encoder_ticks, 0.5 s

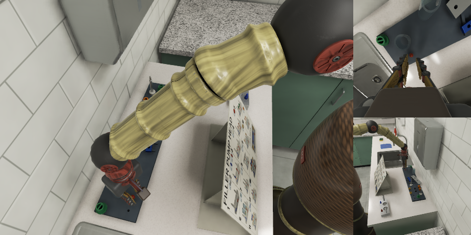R joints -25 51 24 60 0 45 45, 693 309 66, 0 0 -100, -34 -94 0, 24. Torso joints 431. Base. Camera 480 478 779, 21 -56 -81, -94 -33 -1
1764,2631,2320,2726,2049,2562,2556,24,431,0,0,2048

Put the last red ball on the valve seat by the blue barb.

1766,2629,2321,2728,2050,2560,2555,24,431,0,0,2048
